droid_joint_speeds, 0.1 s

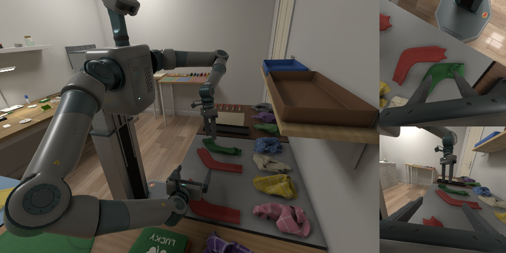R joints 36 65 -80 104 -18 43 -123, 409 -172 832, 0 98 -21, 100 0 0, 127. L joints 87 40 -118 134 -122 64 -39, 428 138 835, 11 -14 -98, -60 78 -18, 68. Torso joints 730. Camera 591 -768 1377, -27 85 -46, 96 28 -5

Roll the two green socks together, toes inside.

[0.00, 0.00, 0.00, 0.00, 0.00, 0.00, 0.00, 0.01, -0.04, 0.01, 0.01, 0.02, -0.11, 0.02, 0.08, 0.47, 0.000]
